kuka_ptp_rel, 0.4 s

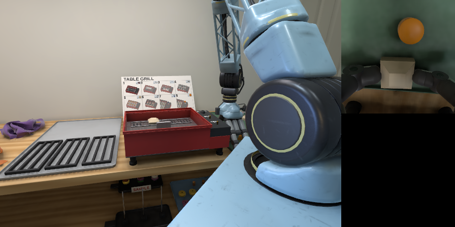R joints 32 32 -30 128 31 30 130, 321 -416 11, -3 3 -100, -81 59 4, 41, tips 0 -35 159, 30 116 165, 0 30 159, -30 115 164. Torso joints 456. Base. Camera 66 360 372, 57 -76 -30, -80 -60 0

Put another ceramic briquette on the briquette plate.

PTP_REL {A1 -0.56, A2 -0.65, A3 -0.70, A4 0.01, A5 -0.62, A6 0.67, A7 0.49}
GRIP(26.1)
SET_thumb({thumb_x 0.0, thumb_y 1.3, thumb_z -0.5})
SET_index({index_x 0.0, index_y -3.9, index_z 2.9})
SET_middle({middle_x 0.0, middle_y -1.8, middle_z 0.5})
SET_ring({ring_x 0.0, ring_y -10.0, ring_z 6.1})
